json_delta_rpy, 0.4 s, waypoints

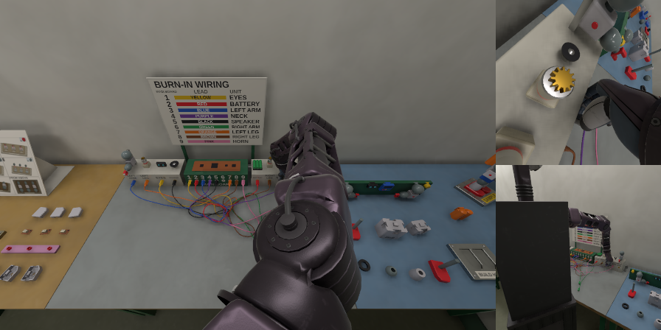R 220 -602 52, 30 19 -93, -90 -27 -35, 4, tips 11 32 103, 19 49 105, 4 49 105, -9 37 47, -18 35 43. Base. Head -60 46. Camera 88 -72 714, 35 -60 -72, -87 -50 0

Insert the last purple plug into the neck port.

{"arm": {"position": {"x": 3.6, "y": -7.1, "z": 1.4}, "rotation": {"roll": -0.5, "pitch": -0.6, "yaw": 0.0}, "grip": 0.00, "thumb": {"thumb_x": 7.9, "thumb_y": 34.9, "thumb_z": -21.5}, "index": {"index_x": -3.7, "index_y": -19.9, "index_z": -10.0}, "middle": {"middle_x": -0.1, "middle_y": -18.8, "middle_z": -10.9}, "ring": {"ring_x": -0.1, "ring_y": 0.2, "ring_z": -0.4}, "little": {"little_x": 0.4, "little_y": 0.1, "little_z": 0.4}}, "base": {"forward": 0.1, "left": 0.0, "turn_left": 0.0}, "head": {"pan": 0.1, "tilt": 0.0}}
